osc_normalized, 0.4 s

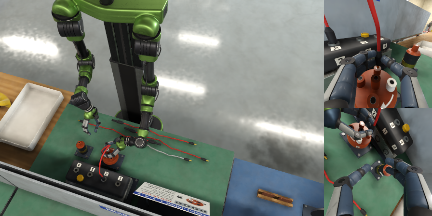R 428 -45 209, 62 18 -76, 73 -49 48, 33, tips 0 -26 145, 12 24 147, -12 24 146. L 516 68 144, 76 -64 -13, -64 -76 -3, 9, tips 0 15 144, 12 -12 146, -12 -11 146. Base. Camera 1087 631 1852, -50 -16 -85, -31 95 0

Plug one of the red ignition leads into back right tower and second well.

[0.000, 0.000, 0.000, 0.000, 0.000, 0.000, 0.48, 0.000, 0.000, 0.000, 0.000, 0.000, 0.000, 0.000, 0.000, 0.000, 0.000, 0.001, -0.026, 0.000, 0.000, 0.000, 1.00, 0.000, 0.000, 0.000, 0.000, 0.000, 0.000, 0.000, 0.000, 0.000, 0.000, 0.000, 0.000]
